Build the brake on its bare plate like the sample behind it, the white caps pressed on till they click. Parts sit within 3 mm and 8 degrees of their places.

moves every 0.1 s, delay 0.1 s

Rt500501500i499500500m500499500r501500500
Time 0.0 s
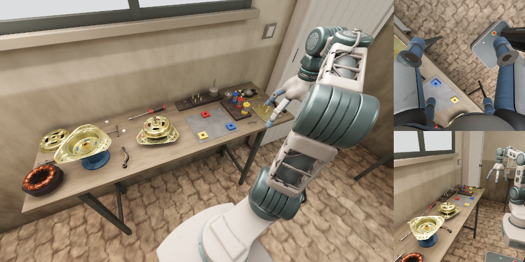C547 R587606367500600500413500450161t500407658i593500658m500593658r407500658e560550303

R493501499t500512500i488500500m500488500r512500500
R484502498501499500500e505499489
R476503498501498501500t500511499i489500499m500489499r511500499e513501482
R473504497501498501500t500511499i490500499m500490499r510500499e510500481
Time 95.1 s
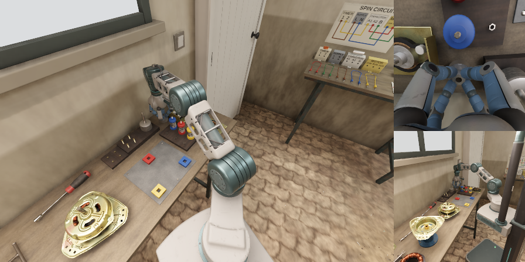C547 R452656423500599510400500492019t500482657i517500655m500520657r479500657e494580358

R500497500m499471482
R501488500m499471482
R503478501m499471481
R512469505501502500500m499471481
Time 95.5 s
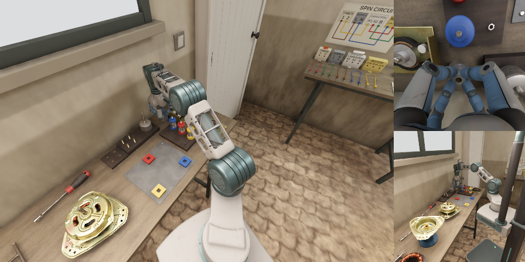C547 R453652423500599510400500492019t500482657i516500655m500520657r479500657e494580358

R525467509500504500500m498471482
R540478511500506500500m498471482
R552491512500507500500m498471482e532494501
R558496505500507500500m498471482
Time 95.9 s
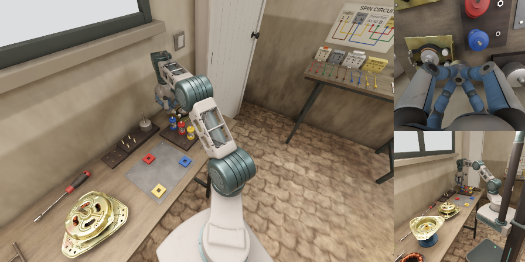C547 R465642427500599511400500499019t500482657i516500655m500519657r479500657e499575358

R559495496500507500500m498471482
R557497487500508500500m498471482r530501482
R556501482500508501500m498471482r530501482
R556505479500508501500m498471482r530501482
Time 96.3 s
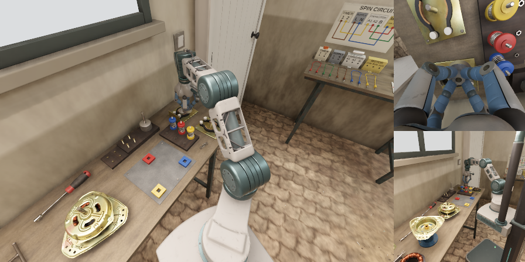C547 R490641425501599511401500510019t500482657i516500655m500519657r479500657e516569353

R554506478499507500500m497471481r530501482
R548506479499506500500t499518490i480501488m497471481r530501482
R542507481500505500500t499518490i480501488m497471481r530501482
R532507485500503500500t499518490i480501488m497471482r530501482
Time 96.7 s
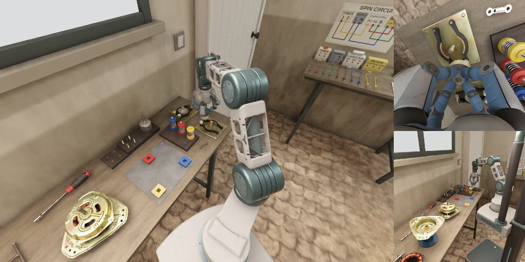C547 R513644416501599511402499520019t500482657i516500655m500519657r479500657e532562344

R520506489t499518490i480501488m497471482r530501482
R509504495499501500500t499518490i480501488m497471482r530501482
R503501499t499518490i480501488m497471482r530501482
Rt499518490i480501488m497471482r530501482
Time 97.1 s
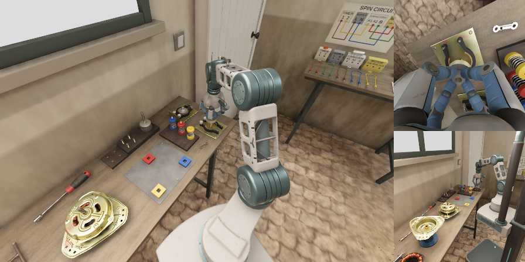C547 R520646412501599511403499522019t500482657i516500655m500519657r479500657e538560339

Rt499518490i480501488m497471481
R500500500t499518490i480501488m497471481
R500503500t499518490i480501488m496471481r530501481
R501505500t499518491i480501489m496471482r530501482
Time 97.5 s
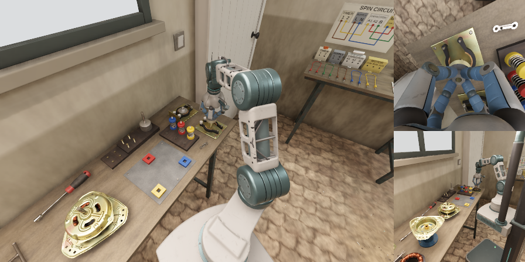C547 R520646413501599511403499522019t500482657i516500655m500519657r479500657e538560339

R501506500t499517491i481501489m496471482r530501482
R500506500t499517491i481501489m496471482r530501482
R499506500t499518490i481501488m496470481r531501481
R499506500t499518490i481501488m496470481r531501481
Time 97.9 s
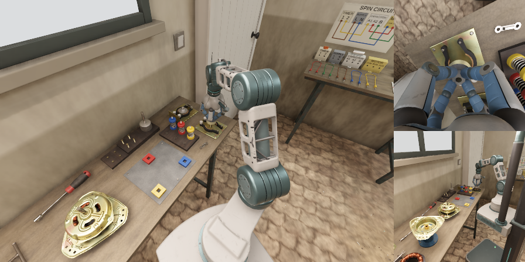C547 R520649413501599510403499522019t500482657i516500655m500519657r479500657e538561340

R500508500501500500500t499518491i481501489m496471482r530501482e502505501
R500511500t499517490i481501489m496471481r530501482
R500513499t499517490i481501489m496471481r530501482
R500513500t499517490i481501489m496471481r530501481
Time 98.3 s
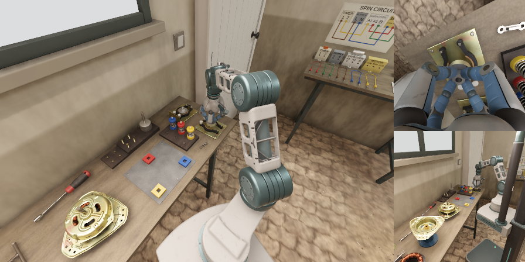C547 R520653413501599511403499522019t500482657i516500654m500519657r479500657e538562341

R500512500t499517491i481501489m496470481r530501482
R500511500t499517491i481501489m496470481r530501482
R500509500t499517491i481501489m496471481r530501482
R500506500t499517491i481501489m496471481r530501482
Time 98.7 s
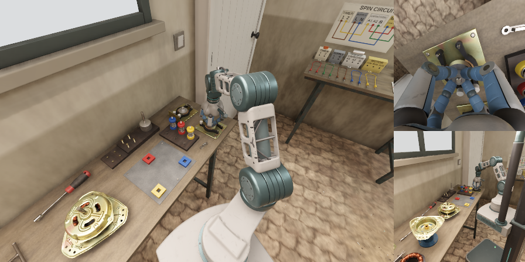C547 R520658413501599511403499522019t500482656i516500654m500519657r479500657e538563342

R500503500t499517491i482501489m496471481r530501482
Rt499517491i482501489m496471481r530501482
Rt499517491i482501489m496471481r530501482
Rt499517491i482501490m495471481r530501482
R500501500t499513494i486501493m497477487r523501488
Rt500504498i495500498m499492496r508500496
R500500500t500499500i501500500m500501500r499500500
R500499501t500497500i503500500m500503500r497500500
R500498501t500495500i505500500m500505500r496500500
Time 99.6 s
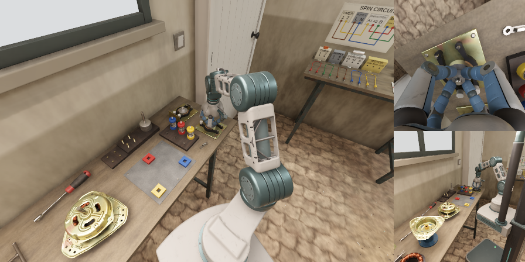C547 R520659413501599511403499522023t500480657i518500655m500521657r477500658e538564343

R500495501t500486500i516500501m500514499r487500499
R500492501i517500502m500512500r489500500
R500488500i510500502m500508500r493500500
R499485498500501500500
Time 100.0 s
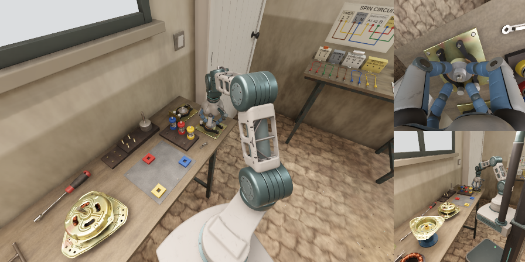C547 R520657413501599511403499522047t500467657i533500656m500533657r466500657e538563342

R498481488500509501500
R496479478500519502500
R495484470500529503500i501500500
R493493467499535504500t500500501
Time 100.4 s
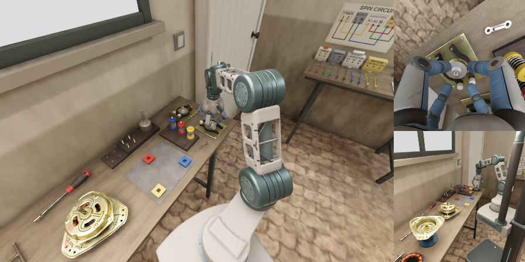C547 R519649407501599512409497541050t500465657i534500657m500534657r466500658e539559337

R494499468499538505500
R495501469499539505500
R495500470499539505500
R494500470499539505500
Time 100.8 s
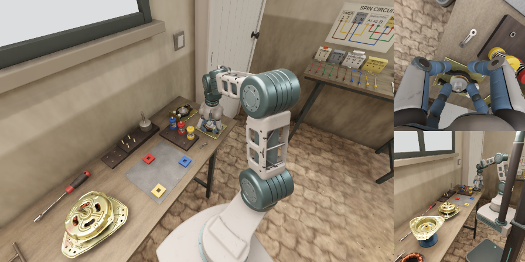C547 R517648393501599510445492583050t500465658i535500657m500534657r466500658e541554326

R491503469499539504500
R488506469499537504500
R487510476499529503500
R489511484499519502500e500502498
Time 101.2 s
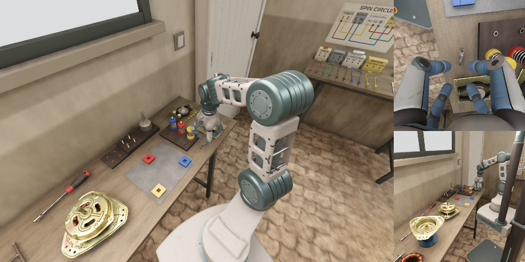C547 R514649381500600510492490599050t500465658i535500657m500534657r466500658e543551318

R493508492499509502500
hold
hold
hold
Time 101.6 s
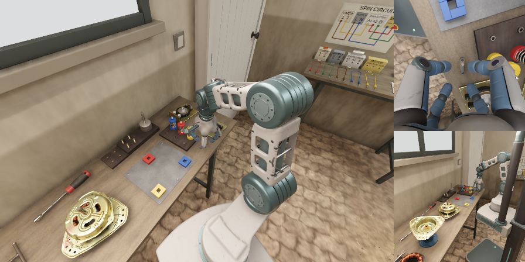C547 R510653377500600509510491599050t500465658i535500657m500534657r466500658e543552317

R500506504500499500500t500506500i495500500m500495500r505500500
R499513508500497500500i490500500m500490500
R499519509500497500500t500506500m500496500r505500500
R500520508500497500500t500506500i495500500m500495500r505500500
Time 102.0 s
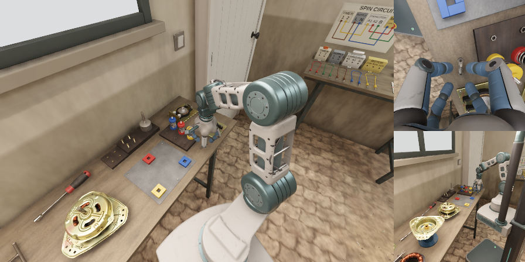C547 R510656379499600509508491599039t500471658i529500657m500528657r470500658e542553319

R500519505i497500500m500497500r505500500
R499517503t500503499i496500499m500496499r504500499
R499514500t500506497i490500497m500491497r509500497
R500509500t500500499i500500501m500499500r501500500
